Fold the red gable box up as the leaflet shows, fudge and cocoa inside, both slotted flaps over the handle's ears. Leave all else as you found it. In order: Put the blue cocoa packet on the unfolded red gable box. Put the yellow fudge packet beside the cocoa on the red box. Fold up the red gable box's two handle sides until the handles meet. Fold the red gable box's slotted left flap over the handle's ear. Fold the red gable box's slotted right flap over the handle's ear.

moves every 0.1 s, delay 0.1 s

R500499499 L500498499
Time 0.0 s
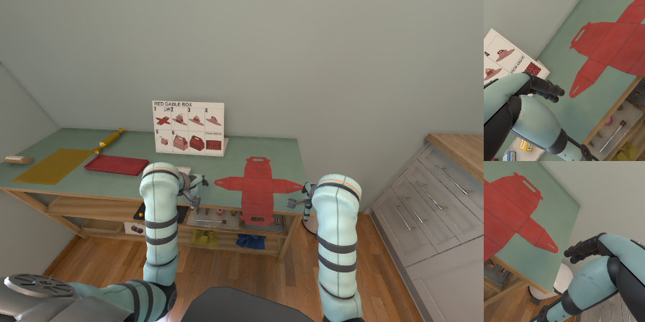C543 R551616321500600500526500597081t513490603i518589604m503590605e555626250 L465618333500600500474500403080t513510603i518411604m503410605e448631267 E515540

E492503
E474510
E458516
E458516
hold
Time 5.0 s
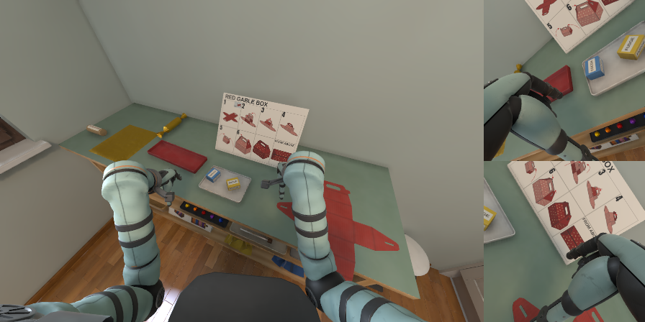C547 R535614328500600499508501600061t513489603i513589604m505537563e555624256 L448618324501600500492500400060t513511603i513412604m505463563e446630254 E504544

B509510516
hold
hold
hold
hold
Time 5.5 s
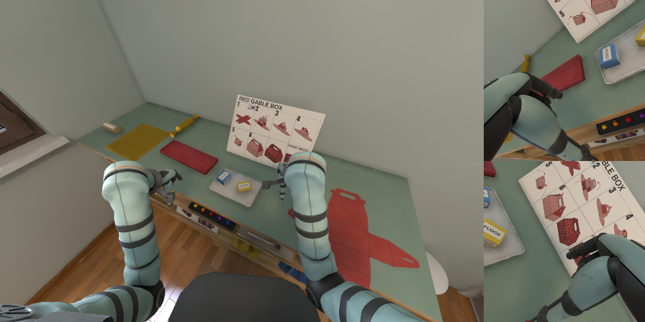C547 R534614329500600500508500600061t513489603i513589604m505537563e552625261 L448617325500600500492500400060t513511603i513412604m505463563e443630257 E504544

hold
hold
hold
hold
hold
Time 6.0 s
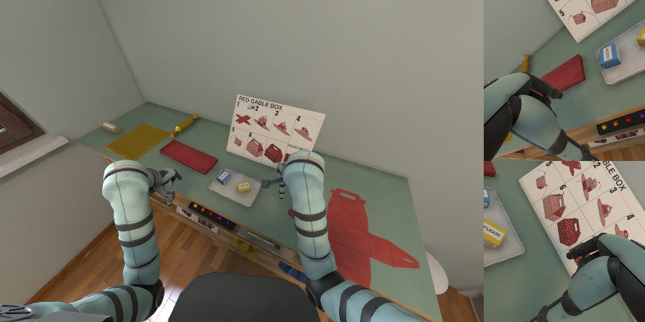C547 R534614329500600500508500600061t513489603i513589604m505537563e552624260 L447617325500600500492500400060t513511603i513412604m505463563e443630257 E504544

hold
R510509510500494500500t500505501i500496501e534500507 L512504514500506500500t500499500i499500500e475497508
R520519519500489500500e567497512 L524509529500512500500i499500500e457491517
R525524523500487500500t500505501e572491509 L528512534500514500500i500499500e469489522
R526524522500487501500t500504501i500496501e557489503 L529512534501515500500i501500500
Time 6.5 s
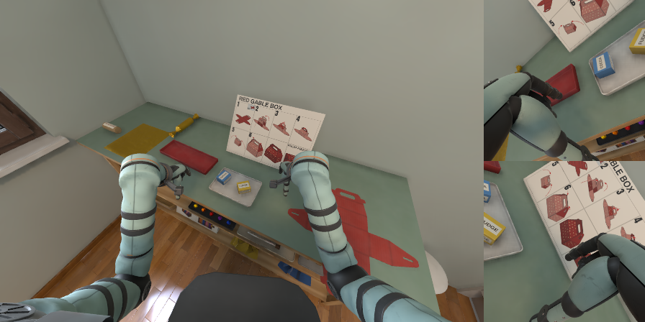C547 R540620334501600500498500600055t513494604i513585605m505537563e567624263 L454620333500600499481499402059t513509603i512413604m505463563e434628261 E504544

R526522521500487501500t500501500i500498500 L529511533501515499500
R524520519501488501500 L528510532501515499500
R515511512501492501500 L527511532501515499500
L526514533501514499500
R500499500 L525518532501513499500
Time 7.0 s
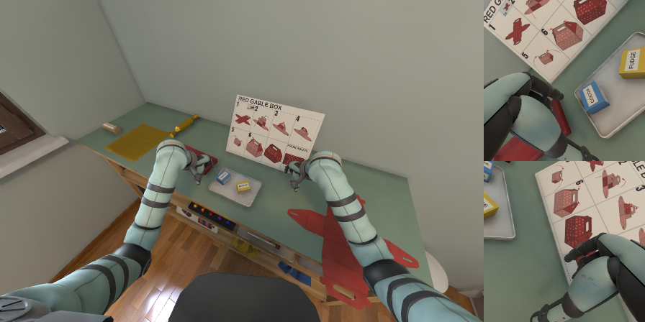C547 R550630344500600500478500598052t513495604i513583605m505537563e586619264 L469628351500600499454499411058t513510603i513415605m505463563e431622274 E504544

L524521529501513500500
L523524527501512500500
L521524525501510499500
L513515515501507499500
L504504504
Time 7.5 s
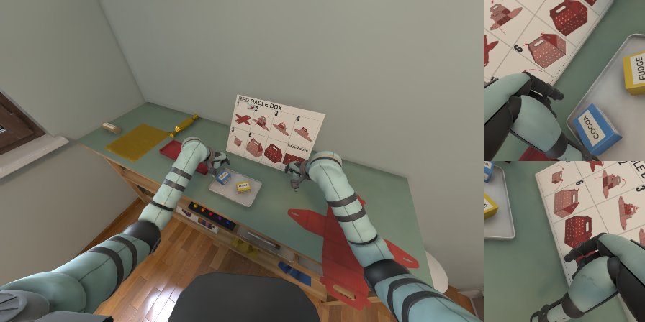C547 R550630344500600500478500598052t513495604i513583605m505537563e587619263 L481640366500600499437499423058t513509603i513414605m505463563e436616285 E504544

hold
hold
hold
hold
R500498499 L501497499
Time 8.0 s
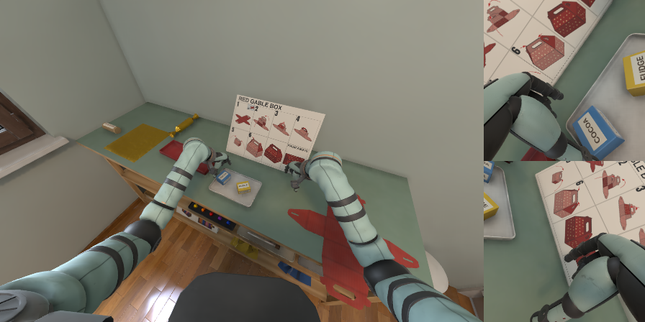C547 R550630344500600500478500598052t513495604i513583605m505537563e587619263 L481641367500600500436500424058t513509603i513414605m505463563e437615286 E504544

R500497498
hold
hold
hold
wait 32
L498513499501499500500t500497501i500501500
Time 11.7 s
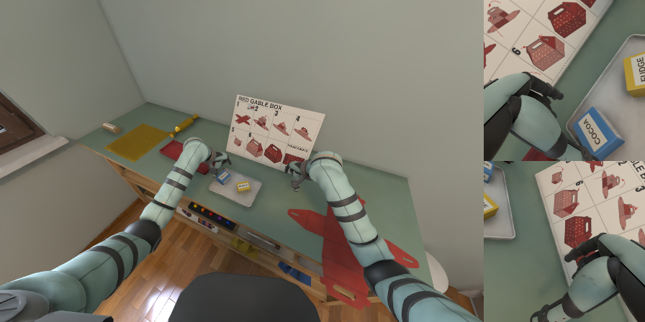C547 R550630343500600500478500598052t513495604i513583605m505537563e587619263 L482641367500600500436500423058t513509603i513414605m505463563e437615286 E504544

L497527498t500491499i499505500
L497527498t500491498i500505499
L499520499t500493496
L500513499t500495494i500500498
L500508498t500495494i500503494
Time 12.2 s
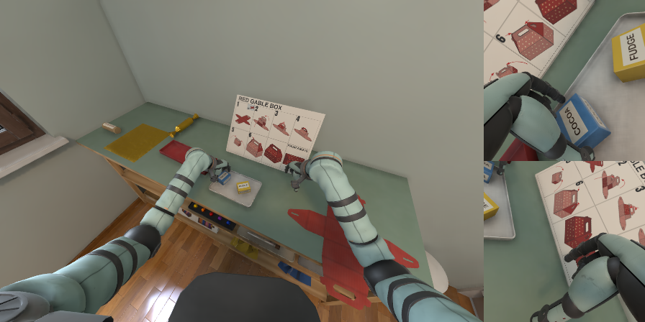C547 R550630343500600500478500598052t513495604i513583605m505537563e587619263 L481653367500600500436500423045t513500601i513421605m505463563e437617283 E504544

L499505498t500494493i500504494
L499503499t500494493i500504494
L500501499t500495495i500503494
L500501499t500495497i500504494
L500501499t500498499i500502497
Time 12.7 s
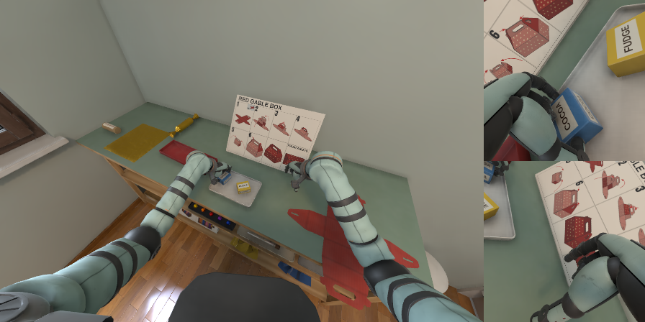C547 R550630343500600500478500598052t513495604i513583605m505537563e587619263 L481655366500600501436501423034t513491592i513426597m505463563e437618282 E504544

L500501499t500498500i500502502m500500499
L500502499t499496500i500506503m500500497
L500502499t500495500i501509502
L500502499m500500497
Lt501494500m500500497
Le495498503
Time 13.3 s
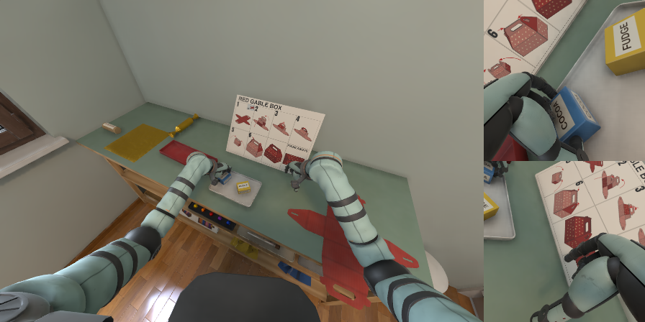C547 R550630344500600500478500598052t513495604i513583605m505537563e587619263 L481656367500600501436501423032t513490591i513428597m505463560e437618283 E504544

L499501499m500500497
hold
L499500499
L499499499i500507499m500500498
L499497499
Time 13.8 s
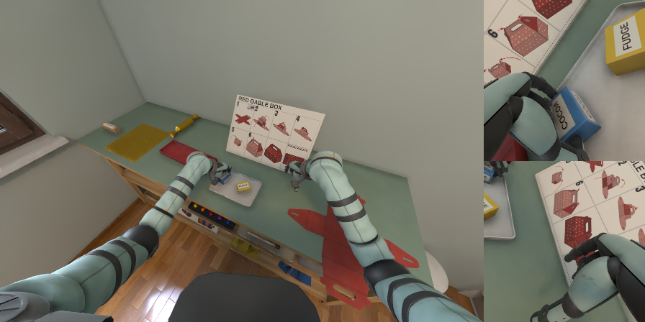C547 R550630344500600500478500598052t513495604i513583605m505537563e587619263 L481656367500600501436501423032t513490592i513428597m505463557e435617283 E504544

L499493499
L499488499m500500498
L500480499
R497499499 L499474498
R482502503 L496472496
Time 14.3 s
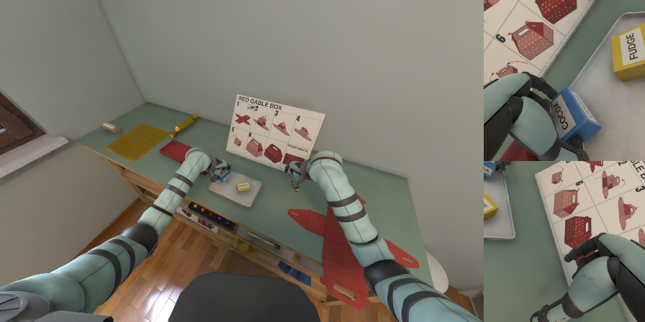C547 R550630343500600500478500598052t513495604i513583605m505537563e587619263 L481650366500600501436501423032t513490592i513428597m505463554e435617283 E504544

R466504506 L490473493
R458505507 L480476489500498500500
R456505507 L471479484500497500500
R456506507e481494517 L465480480500497500500
R458506507e488489520 L462481478499497500500
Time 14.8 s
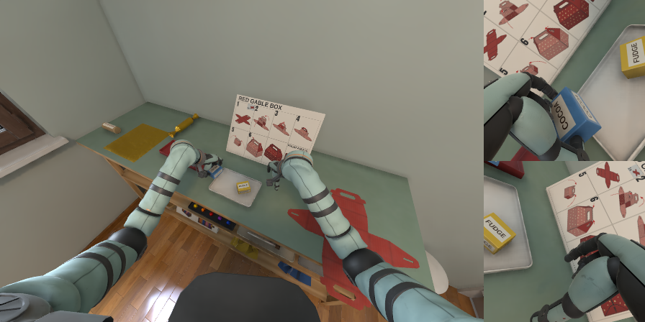C547 R530633347500600499478500598052t513495604i513583605m505537563e576619269 L471638361500600501439501421032t513490592i513428597m505463554e428617281 E504544

R459507507e492484523 L461481477499496500500
R460510507e495480526 L464482479
R462514506e495477527 L478489487499498500500
R466516506e492478525 L492496495
R480509504e494486515 L500499499500500501500
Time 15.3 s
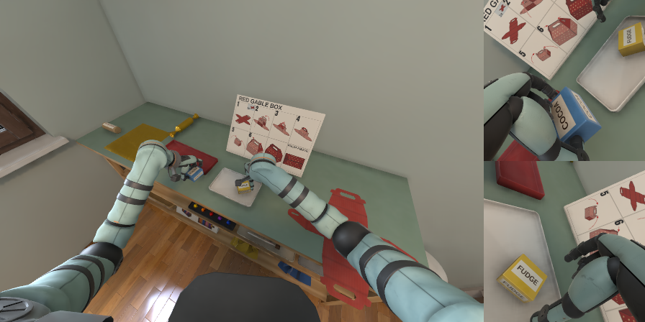C547 R508640352501600500479500598052t513495604i513583605m505537563e571610282 L454630352500600501443501418032t513490592i513428597m505463554e416618273 E504544

hold
hold
R502498498 L501497498
hold
hold
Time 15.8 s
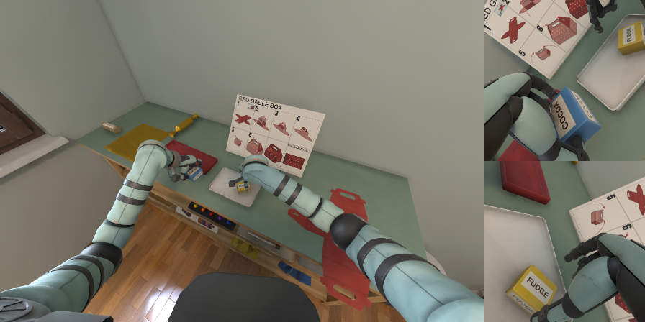C547 R505642352500600500478500598052t513495604i513583605m505537563e570607285 L454630352499600501443500418032t513490592i513428597m505463554e415617273 E504544

R501512500500499500500t500504498i499494496
R502524501t500506495i500494494
R502525500501499500500t500506494i500495494 Lt499494499m500499499
R501522499t500504494i500497494
R501516498t500505493i500496494
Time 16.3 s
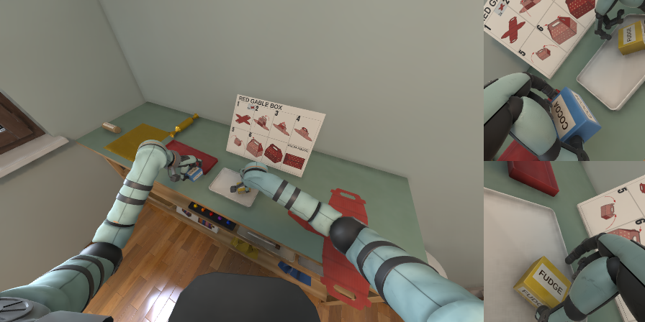C547 R505651353500600500477500597042t513502600i513576599m505537563e569608284 L454630352500600501443500418032t513490592i513428597m505462553e415617273 E504544

R501510498t500505493i500495494
R501506499t500505494i500495495
R500504499t500505496i500495497
R501503499t500506498i500496499
R501502499i500496500
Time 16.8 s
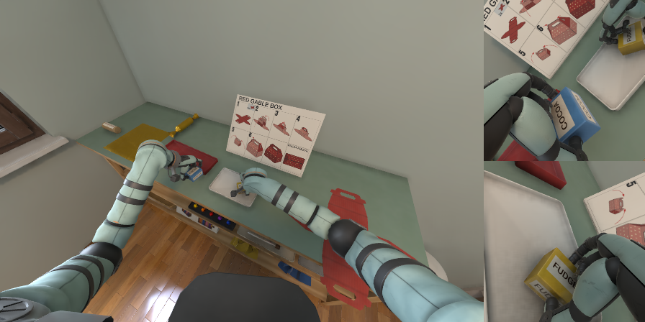C547 R505657353500600501477499597030t513509591i513568592m505537563e569609283 L454630352500600501443500418032t512490591i513428597m505462553e415617273 E504544

R501501499t499501500i500495500
R501502499t499498500i500495500
R501503499t500503499i500498499
R501504499t500506499i500497499m500500498
Rt501509499i501495498m500500497
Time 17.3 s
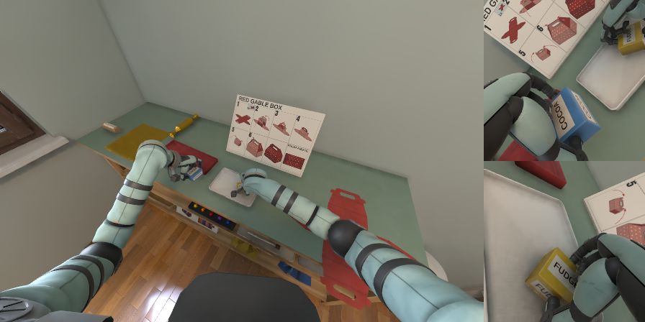C547 R505657353500600501477499597027t513511591i513565592m505537562e568610283 L454630352500600501443500418032t512490591i513428597m505462553e415617273 E504544

hold
Rm500500497
hold
Rm500500497
R501502499
R501501499
R500499499m500500498
R501495498
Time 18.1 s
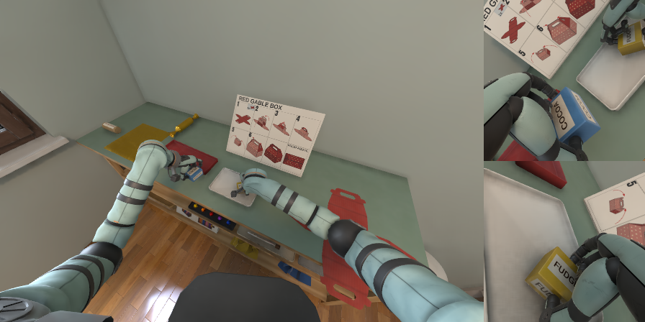C547 R505657353500600501477499597027t514512591i514564591m505539558e568610283 L454630352500600501443500418032t512490591i513428597m505462553e415617273 E504544

R501489498
R500479499m500500498e503494505
R502472499e504492507
R508471497
R515473496500499500500
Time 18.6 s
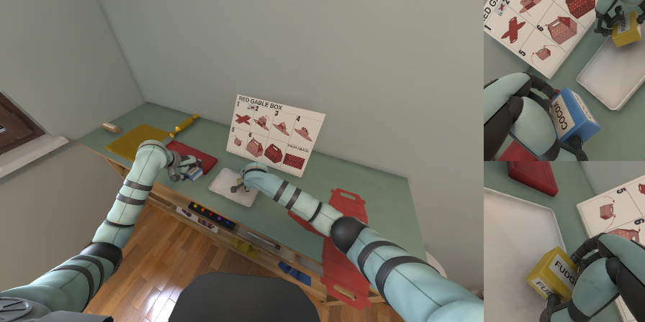C547 R506648353500600501477499597026t514513591i514565591m505539555e570608284 L454630352500600501443500418032t512490591i513428597m505462553e415617273 E504544

R528477494500496500500m500500498
R538481492499494500500
R545484490499494500500
R549485489500494500500
R550485489500493500500 Lt501494499
